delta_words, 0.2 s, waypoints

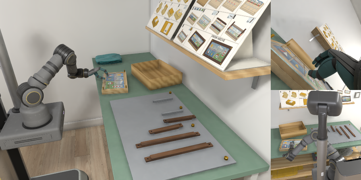R -226 567 1335, 75 65 6, 65 -76 5, 20, tips 13 23 104, 17 56 106, 4 55 106. Base. Camera 631, -1 45 89, 100 3 0

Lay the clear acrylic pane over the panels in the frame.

R left 1 up 5 tipaway 0t500500500i500500500m500500500 B500500500
